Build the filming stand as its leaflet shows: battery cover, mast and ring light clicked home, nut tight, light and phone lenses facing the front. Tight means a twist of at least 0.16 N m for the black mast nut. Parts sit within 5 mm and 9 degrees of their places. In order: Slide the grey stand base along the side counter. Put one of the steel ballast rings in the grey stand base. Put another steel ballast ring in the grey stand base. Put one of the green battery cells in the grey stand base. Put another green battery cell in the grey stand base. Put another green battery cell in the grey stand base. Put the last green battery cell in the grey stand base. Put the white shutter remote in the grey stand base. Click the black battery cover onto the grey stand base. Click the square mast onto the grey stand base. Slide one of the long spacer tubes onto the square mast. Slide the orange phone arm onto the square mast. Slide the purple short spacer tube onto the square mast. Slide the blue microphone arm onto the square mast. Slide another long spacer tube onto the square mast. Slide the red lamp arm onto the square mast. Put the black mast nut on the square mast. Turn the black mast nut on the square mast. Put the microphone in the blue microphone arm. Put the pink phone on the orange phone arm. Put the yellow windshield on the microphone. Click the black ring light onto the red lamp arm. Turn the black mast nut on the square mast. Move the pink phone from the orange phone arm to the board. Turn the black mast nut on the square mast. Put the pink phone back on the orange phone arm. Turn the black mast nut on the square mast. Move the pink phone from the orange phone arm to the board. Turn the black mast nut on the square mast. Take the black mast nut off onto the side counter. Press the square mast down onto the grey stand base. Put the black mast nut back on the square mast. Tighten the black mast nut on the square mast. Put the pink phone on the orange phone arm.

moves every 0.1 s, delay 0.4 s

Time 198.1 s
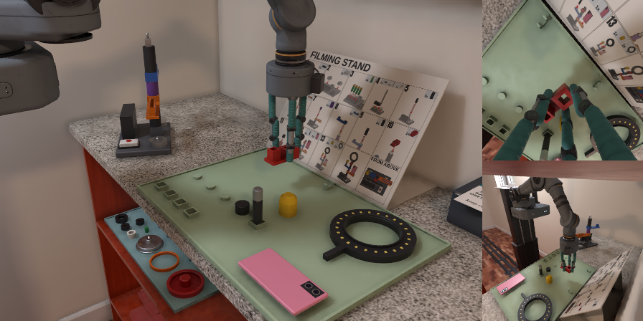C525 R520596481501600501584499555041e487480456

R458466534500507501500
R457467535500507501500
R457467536500507501500
R458468536500507501500
R458469535499507501500
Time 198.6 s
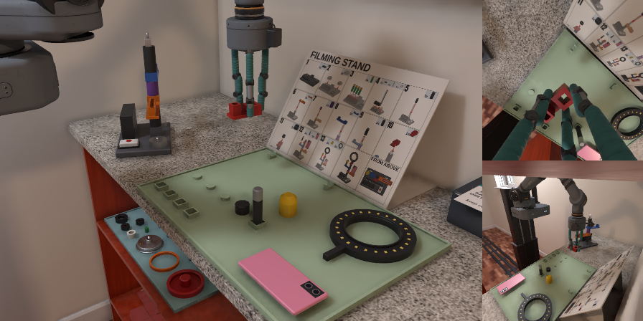C525 R498577499501600501590499545041e470465464

R457469535499507500500
R457470536500507500500
R456471536500507500500
R456472536500506500500
R456472536500506500500
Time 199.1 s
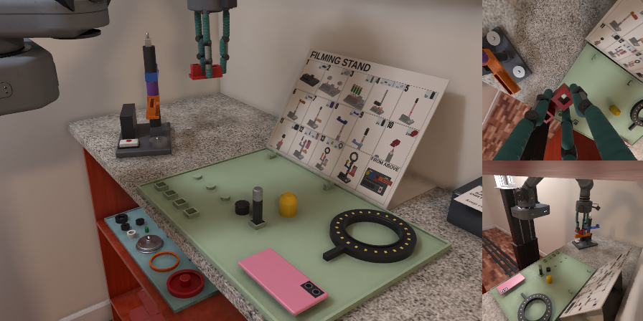C525 R475559518500600500595500532041e454455472

R456474537500506501500e478502521
R456476537500505501500
R457482535500504500500
R461489532500503500500
R472502523
